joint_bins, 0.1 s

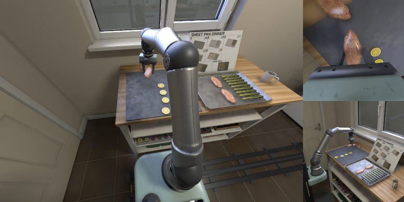R joints -2 32 7 72 -4 76 28, 627 68 90, 0 0 -100, -32 -95 0, 54. Torso joints 352. Base. Head -8 51. Camera 8 139 518, 63 -9 -77, -15 -99 0

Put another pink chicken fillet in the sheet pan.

136 124 127 135 128 125 116 117 128 128 128 128 128 128
